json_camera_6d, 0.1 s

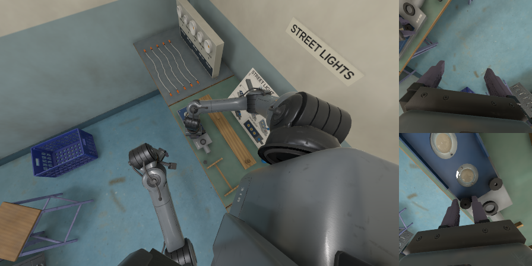R -35 20 919, 0 35 94, 100 -4 2, 31. L -184 148 659, 0 35 94, -42 85 -32, 94. Base. Camera 1725, 0 -35 -94
{"right": {"position": [-0.035, 0.020, 0.919], "rotation": [-0.043, -0.935, 0.351, 0.999, -0.039, 0.017], "gripper": 0.031}, "left": {"position": [-0.184, 0.148, 0.659], "rotation": [0.905, 0.398, -0.147, -0.425, 0.849, -0.315], "gripper": 0.094}, "base": [0.000, 0.000, 0.000]}

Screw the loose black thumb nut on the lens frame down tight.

{"right": {"position": [-0.035, 0.021, 0.918], "rotation": [-0.499, -0.811, 0.305, 0.866, -0.467, 0.176], "gripper": 0.031}, "left": {"position": [-0.184, 0.148, 0.659], "rotation": [0.905, 0.398, -0.148, -0.425, 0.849, -0.315], "gripper": 0.094}, "base": [0.000, 0.000, 0.000]}
